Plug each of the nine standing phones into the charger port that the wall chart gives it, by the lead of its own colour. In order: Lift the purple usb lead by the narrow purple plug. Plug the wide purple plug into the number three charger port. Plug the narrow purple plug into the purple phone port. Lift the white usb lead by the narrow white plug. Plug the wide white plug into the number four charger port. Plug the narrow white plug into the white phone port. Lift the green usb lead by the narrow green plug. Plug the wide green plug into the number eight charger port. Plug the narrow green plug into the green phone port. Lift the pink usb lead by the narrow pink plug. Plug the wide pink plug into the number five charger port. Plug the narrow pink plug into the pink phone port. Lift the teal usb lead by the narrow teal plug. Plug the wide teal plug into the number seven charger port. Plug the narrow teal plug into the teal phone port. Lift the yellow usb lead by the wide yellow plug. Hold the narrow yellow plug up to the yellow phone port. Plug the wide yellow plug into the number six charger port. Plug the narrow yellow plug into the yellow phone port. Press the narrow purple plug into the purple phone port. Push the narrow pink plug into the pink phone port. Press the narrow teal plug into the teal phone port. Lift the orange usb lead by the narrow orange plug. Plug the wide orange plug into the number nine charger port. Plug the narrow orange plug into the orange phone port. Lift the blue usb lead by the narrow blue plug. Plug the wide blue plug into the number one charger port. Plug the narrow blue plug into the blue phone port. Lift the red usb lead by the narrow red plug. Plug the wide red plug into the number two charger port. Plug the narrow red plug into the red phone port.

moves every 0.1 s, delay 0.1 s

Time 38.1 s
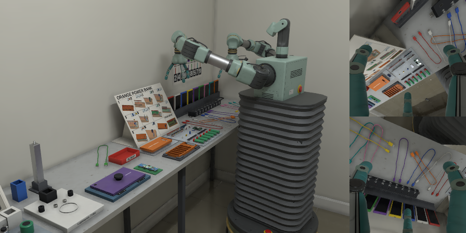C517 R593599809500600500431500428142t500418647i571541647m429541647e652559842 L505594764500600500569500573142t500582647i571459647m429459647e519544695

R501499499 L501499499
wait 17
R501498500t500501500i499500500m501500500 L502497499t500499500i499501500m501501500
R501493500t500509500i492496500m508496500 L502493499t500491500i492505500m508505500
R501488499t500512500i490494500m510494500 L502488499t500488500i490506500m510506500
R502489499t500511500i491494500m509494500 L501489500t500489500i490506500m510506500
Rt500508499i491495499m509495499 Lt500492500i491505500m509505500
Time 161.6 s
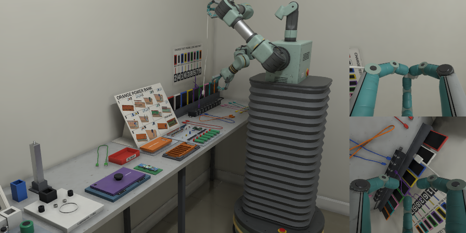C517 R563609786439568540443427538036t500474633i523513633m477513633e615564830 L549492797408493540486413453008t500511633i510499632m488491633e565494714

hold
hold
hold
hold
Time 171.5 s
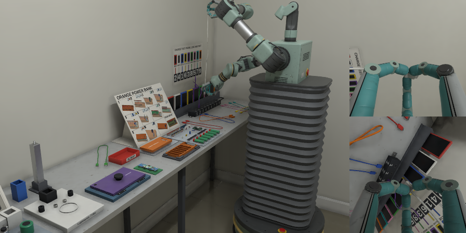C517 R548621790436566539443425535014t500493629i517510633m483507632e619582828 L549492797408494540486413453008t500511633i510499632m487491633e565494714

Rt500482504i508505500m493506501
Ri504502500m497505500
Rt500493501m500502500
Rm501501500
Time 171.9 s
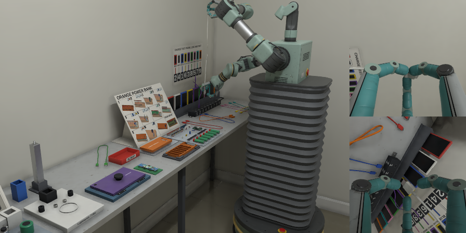C517 R548621790436566539443425535036t500475633i524514633m477513632e619582828 L549492797408494540486413453008t500511633i510499632m487491633e565494714

Ri499499500
Ri499500500
hold
hold
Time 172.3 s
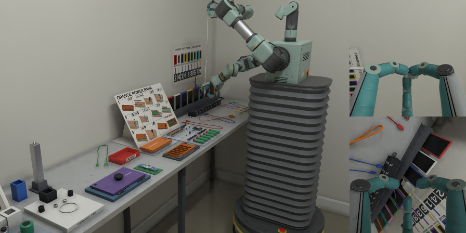C517 R548621790436566539443425535036t500474632i523513633m477513632e619582828 L549492797408494540486413453008t500511633i510499632m487491633e565494714

hold
hold
hold
hold
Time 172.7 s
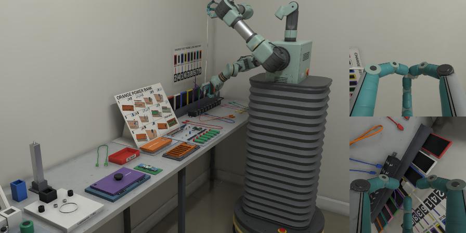C517 R548621790436566539443425535036t500474632i523513633m477513632e619582828 L549492797408494540486413453008t500511633i510499632m487491633e565494714

hold
hold
hold
R500499500500504500500t500501500i498499499m502499499
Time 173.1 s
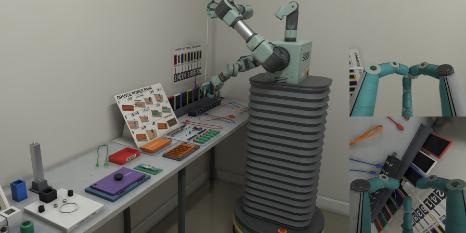C517 R548621790436566539443425535036t500474632i523513633m477513632e619582828 L549492797408494540486413453008t500511633i510499632m487491633e565494714

R499499501500507500500t500506498i492495496m508496496
Rt500505500i496497500m504498500
R500498500500504500500i497498501m503498501
Rt500502501i498499502m502499502
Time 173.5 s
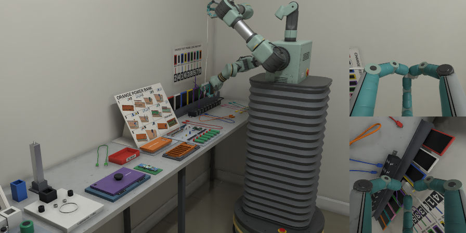C517 R547621791439567543446425538025t500479632i518510632m482511632e617582826 L549492797408494540485413453008t500511633i510499632m487491633e565494714

Rt500502501i498499501
Rt500505497i491495495m508495495
Rt500501500i499500500m501499500
Rt500504498i494497497m506497497
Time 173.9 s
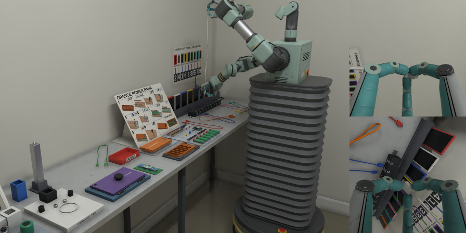C517 R547621791439567543446425539017t500483631i514508631m485507631e617582826 L549492797408494540486413453008t500511633i510499632m487491633e565494714

Rt500499502i502502502m498502502
Ri502502502m498502502
hold
Rm499502501
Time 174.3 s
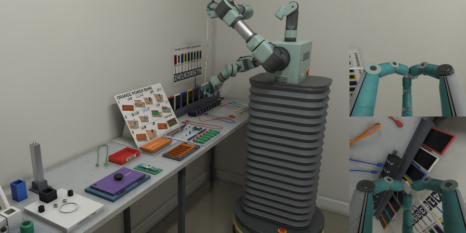C517 R547621791439567543446425539021t500482633i516509633m484509633e617582826 L549492797408494540486413453008t500511633i510499632m487491633e565494714

Ri501500500m500501500
Ri500500499m500500499
hold
Rm500499500
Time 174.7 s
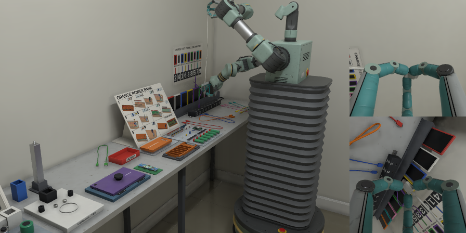C517 R547621791439567543446425539021t500482633i516510633m484510632e617582826 L549492797408494540486413453008t500511633i510499632m487491633e565494714

hold
hold
R500499500
R499499501
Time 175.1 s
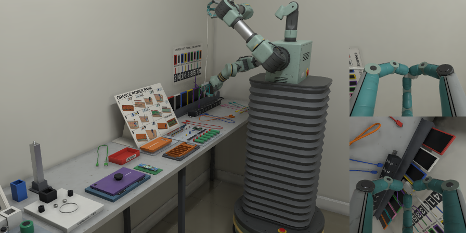C517 R547621791439567543446425539021t500482633i516510632m484509633e617582826 L549492797408494540486413453008t500511633i510499632m487491633e565494714

hold
hold
hold
Rt500504500i497498500m504498500
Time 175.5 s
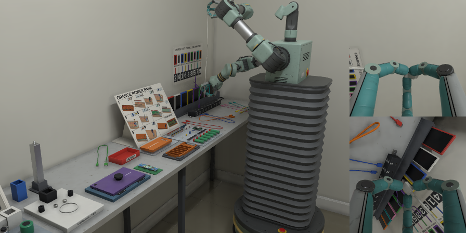C517 R547621791439567543446425539021t500482633i516510632m484509633e617582826 L549492797408494540486413453008t500511633i510499632m487491633e565494714

Rt500505500i496497500m505498500
Rt500505500m505498500
Rt500504500i500501500m500500499
Rt500504500
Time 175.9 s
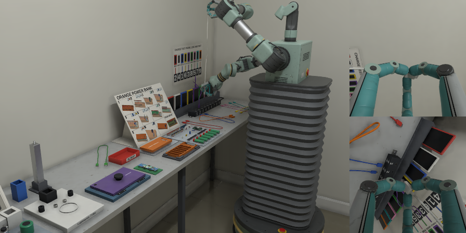C517 R547621791439567543446425539014t500487633i515508633m486508634e617582826 L549492797408494540486413453008t500511633i510499632m487491633e565494714

Rt500505500i500501499
Rt500505500
Rt500505500
hold
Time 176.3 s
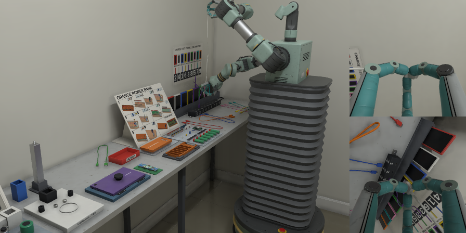C517 R547621791439567543446425539012t500492633i515509633m485508633e617582826 L549492797408494540486413453008t500511633i510499632m487491633e565494714

Rt500506495i490494494m510495494
Rt500511490i482490486m518490486
Rt500515485i477487479m523487479
Rt500515486i477488480
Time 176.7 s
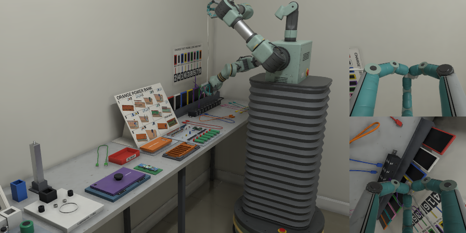C517 R547621791439567543446425539010t500494632i514508632m486508632e617582826 L549492797408494540486413453008t500511633i510499632m487491633e565494714

Rm523488480
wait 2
R503494509502494496500 L493503493504495497500
R506489521506487492500 L484508486508489493500
R509478538511478487500 L473518478515482488500
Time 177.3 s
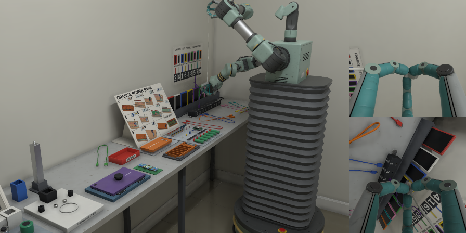C517 R547621793439568542443426536010t500494632i514508632m486508632e619580830 L547493795407494537485415450008t500511633i510499632m487491633e565494714

R512469547515471485500 L466526473520477485500
R512460551518467485500 L463535472525475485500i489502493m514510491
R512454548521465486500 L464541472527474487500t500491494i487503492m515511490
R510449543523465488500 L469547475530476489500t500490493i486503490m516511488
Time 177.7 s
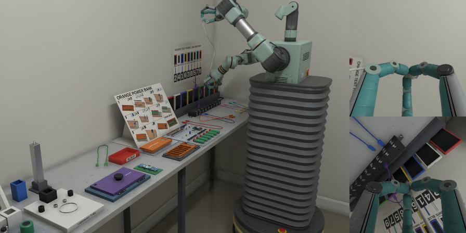C517 R551611809439571534424435500010t500494632i514508632m486508632e634566844 L535503786401505511488432428008t500511633i510499632m487491633e569491715

R508444537525465490500 L473551477531479491500
R506438533528467493500 L476558480532481492500m517511488e497512514
R506433529531469497500 L478565482531482493500e492518516
R505429525533472501500 L481570484530482494500e490523519
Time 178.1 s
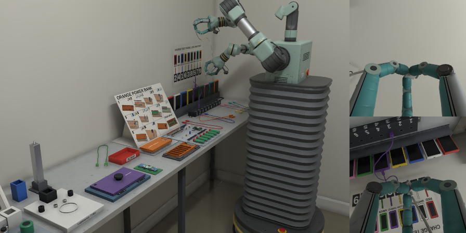C517 R553591822434569529428451451010t500494632i514508632m486508632e647553851 L525523779402516490504464407008t500511633i510499632m488491633e570493719

R505427522535475504500 L485572487530483496500e490525521
R504426515537477505500 L490572490531485499500e491527523
R503427509539480505500 L494572493531487501500e491529524
R501428501540483505500 L499570496533489502500e491530523
